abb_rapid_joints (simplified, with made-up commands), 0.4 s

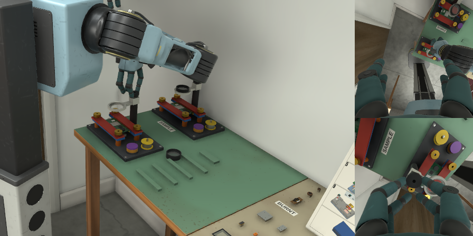R joints 64 23 -78 104 -113 97 68, 403 -26 155, 0 0 -100, -99 -16 0, 26, tips 18 -21 131, 19 22 131, -19 11 129, -19 -12 129. L joints 128 36 -97 104 -57 97 -22, 397 108 438, 0 0 -100, 0 -100 0, 112, tips 19 66 131, 19 -66 131, -19 -66 131, -19 66 131. Torso joints 754. Base. Camera -737 -825 759, 79 42 -45, 50 -86 8
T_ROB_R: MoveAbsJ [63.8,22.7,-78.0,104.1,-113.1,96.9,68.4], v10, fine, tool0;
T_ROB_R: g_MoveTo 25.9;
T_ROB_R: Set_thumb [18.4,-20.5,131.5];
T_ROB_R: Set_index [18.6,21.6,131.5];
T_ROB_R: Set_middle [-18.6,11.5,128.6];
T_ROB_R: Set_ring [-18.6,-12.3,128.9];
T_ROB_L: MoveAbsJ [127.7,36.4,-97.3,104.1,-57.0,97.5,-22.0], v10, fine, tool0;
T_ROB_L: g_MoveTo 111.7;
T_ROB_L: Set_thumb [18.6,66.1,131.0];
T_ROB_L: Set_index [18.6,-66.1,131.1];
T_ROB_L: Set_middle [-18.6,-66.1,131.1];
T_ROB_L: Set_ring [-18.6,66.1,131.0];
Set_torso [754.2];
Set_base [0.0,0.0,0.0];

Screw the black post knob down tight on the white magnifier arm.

T_ROB_R: MoveAbsJ [56.8,21.1,-69.4,101.2,-119.7,102.1,127.1], v100, fine, tool0;
T_ROB_R: g_MoveTo 11.5;
T_ROB_R: Set_thumb [18.4,-17.5,130.5];
T_ROB_R: Set_index [18.6,14.7,129.5];
T_ROB_R: Set_middle [-18.6,15.7,129.7];
T_ROB_R: Set_ring [-18.6,-16.5,130.1];
T_ROB_L: MoveAbsJ [127.6,36.5,-97.4,104.3,-57.1,97.3,-21.9], v10, fine, tool0;
Set_torso [755.4];
